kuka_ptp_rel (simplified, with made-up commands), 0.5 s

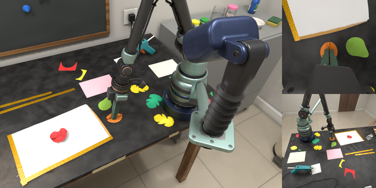R joints -32 20 145 6 0, 248 157 15, 14 9 -99, 54 -84 0, 1. Camera 46 679 675, 14 -71 -69, -96 -26 7

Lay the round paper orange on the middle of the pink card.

PTP_REL {A1 2.27, A2 -10.64, A3 0.87, A4 9.72, A5 0.12}
GRIP(0.0)
